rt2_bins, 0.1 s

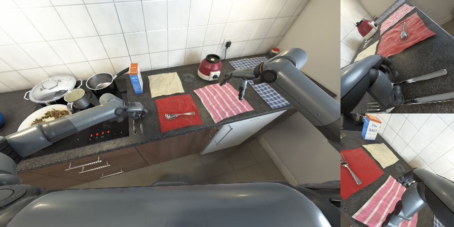R 535 -321 1119, -1 1 -100, 90 43 0, 96, tips 17 -13 122, 29 106 123, 6 107 125, -18 107 121. L 529 173 908, 1 0 -100, -51 86 -1, 8, tips 17 -29 107, 25 -63 109, 6 -44 75, -13 -40 67. Base. Head -2 55. Camera 122 -2 1520, 57 -2 -82, -3 -100 0

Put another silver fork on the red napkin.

0 128 128 128 128 128 128 0 128 128 128 128 128 128 128 128 128 128 128 128 128 128 126 128 128 128 235 128 128 128 128 128 128 128 128 128 128 128 128 128 128 128 128 128
